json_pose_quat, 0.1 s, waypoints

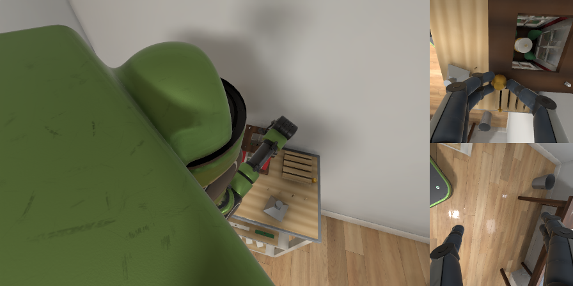R 339 -317 111, 40 -15 -90, 85 -31 43, 126, tips 0 -75 146, 12 74 147, -12 74 147. L 507 447 211, -3 -3 -100, 65 76 -4, 19, tips 0 17 145, 12 -20 147, -12 -18 146. Base. Head 68 55. Camera 60 68 998, 22 54 -82, 93 -38 0
{"right": {"position": [0.339, -0.317, 0.111], "rotation": [0.179, 0.800, 0.559, 0.125], "gripper": 0.126, "thumb": [0.000, -0.075, 0.146], "index": [0.012, 0.074, 0.147], "middle": [-0.012, 0.074, 0.147]}, "left": {"position": [0.507, 0.447, 0.211], "rotation": [0.008, -0.348, -0.937, 0.019], "gripper": 0.019, "thumb": [0.000, 0.017, 0.145], "index": [0.012, -0.020, 0.147], "middle": [-0.012, -0.018, 0.146]}, "base": [0.000, 0.000, 0.000], "head": [1.181, 0.952]}

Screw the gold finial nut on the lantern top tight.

{"right": {"position": [0.339, -0.316, 0.111]}, "left": {"position": [0.506, 0.449, 0.212], "rotation": [0.002, -0.055, -0.998, 0.016], "gripper": 0.023, "thumb": [0.000, 0.019, 0.145], "index": [0.012, -0.022, 0.147], "middle": [-0.012, -0.020, 0.146]}, "head": [1.176, 0.953]}
